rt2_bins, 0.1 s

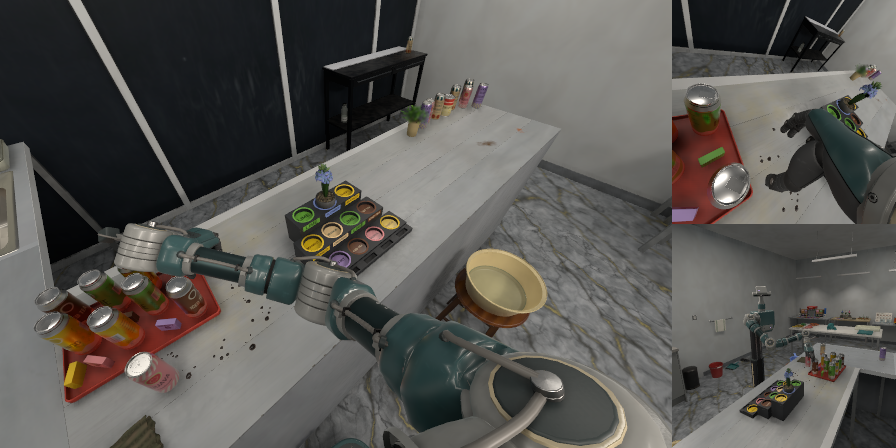R 630 80 179, 8 9 -99, 76 -65 0, 70, tips 15 5 124, 23 89 126, 6 89 125, -10 40 66, -22 39 60. Base. Head -28 46. Camera 126 -39 718, 61 -33 -72, -47 -88 0

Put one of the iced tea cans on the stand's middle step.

0 126 143 127 122 132 138 70 128 128 128 128 128 128 128 128 128 128 128 128 128 128 128 128 128 128 128 128
